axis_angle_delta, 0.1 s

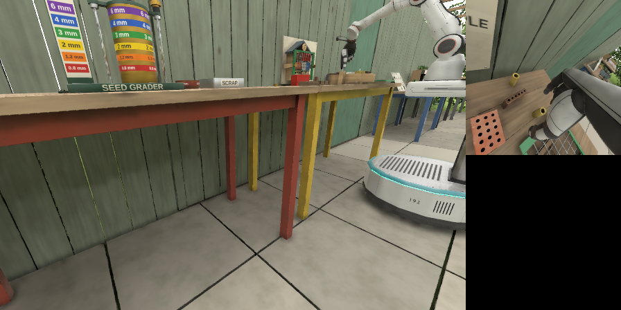R 717 -290 950, 0 0 -100, 47 -88 0, 68, tips 21 6 177, 21 127 178, 9 62 106, -14 57 94, -31 56 84. Base. Camera -13 1714 807, 70 -63 -33, -68 -74 -2

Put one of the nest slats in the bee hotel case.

position: 2.8 0.3 -0.4; rotation: 0.00 0.01 -1.00 8.0; thumb: 0.0 0.0 0.0; index: 0.0 0.0 0.0; middle: 0.0 0.0 0.0; ring: 0.0 0.0 0.0; little: 0.0 0.0 0.0
base: 0.0 0.0 0.0
